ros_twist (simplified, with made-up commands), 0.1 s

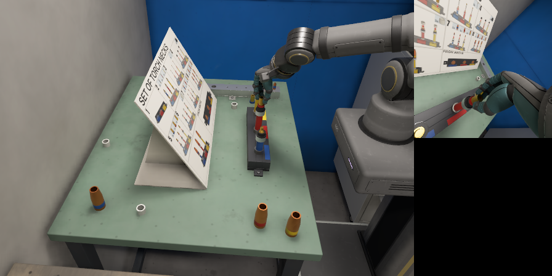R 419 -2 156, 0 0 -100, 43 -90 -1, 14, tips 12 25 105, 20 51 106, 5 52 105. Base. Camera 515 742 627, 6 -76 -64, -100 -7 0

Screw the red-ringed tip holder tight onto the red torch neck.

twist: {linear: {x: -0.004, y: 0.005, z: 0.003}, angular: {x: 0.03, y: -0.02, z: 1.79}}
gripper: {position: 0.022}
thumb: {thumb_x: 0.000, thumb_y: 0.000, thumb_z: 0.000}
index: {index_x: 0.000, index_y: 0.000, index_z: 0.000}
middle: {middle_x: 0.000, middle_y: 0.000, middle_z: 0.000}
cmd_vel: {linear: {x: 0.000, y: 0.000}, angular: {z: 0.00}}
